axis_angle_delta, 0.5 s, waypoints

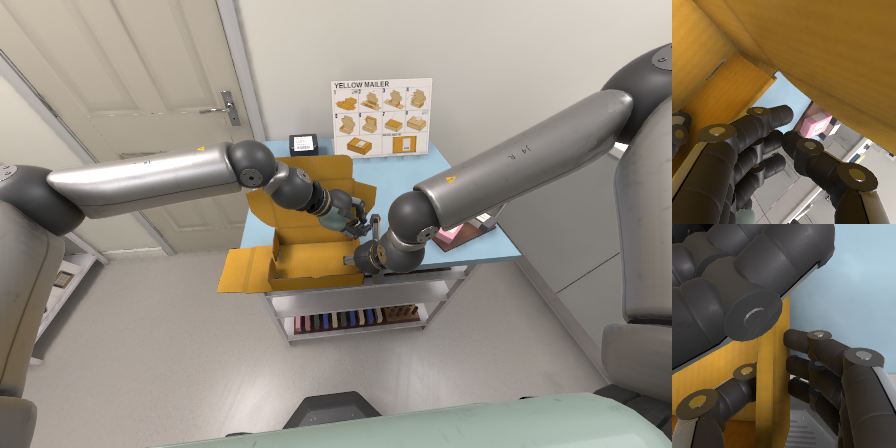R 468 -109 33, 49 14 -86, 4 -99 -13, 5, tips 0 -15 144, 23 8 145, 0 8 145, -23 8 145. L 527 -113 121, 25 -65 -72, 62 -46 63, 0, tips 0 7 145, 23 -2 146, 0 -7 147, -23 -4 146. Base. Head -6 47. Camera 135 -10 547, 68 -7 -73, -10 -99 0

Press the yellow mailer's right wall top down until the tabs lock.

right position: -0.1 0.1 0.0; rotation: 0.43 -0.81 0.40 0.1; gripper: 0.0; thumb: 0.0 1.0 -0.5; index: 0.0 -0.3 -0.1; middle: 0.0 -0.3 -0.1; ring: 0.0 -0.3 -0.2
left position: 0.0 -0.2 0.0; rotation: -0.77 -0.21 0.60 0.3; thumb: 0.0 -0.3 0.0; index: 0.0 0.0 0.0; middle: 0.0 0.4 -0.1; ring: 0.0 0.0 0.1
base: 0.0 0.0 0.0
head: -0.3 0.1
